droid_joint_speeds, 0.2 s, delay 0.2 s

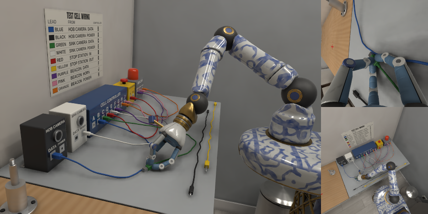R joints 26 58 59 125 22 -20 100, 498 306 16, 40 64 -65, -35 -55 -76, 6, tips 0 -8 142, 13 2 144, -12 2 144. Torso joints 525. Base. Camera 317 974 433, 23 -92 -32, -96 -26 7

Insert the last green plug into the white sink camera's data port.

[0.03, -0.20, 0.06, 0.02, 0.12, 0.12, 0.04, 0.84, 0.000, 0.000, 0.000, 0.000, 0.000, 0.000, 0.000, 0.000, 0.000, 0.000, 0.000, 0.000, 0.00]
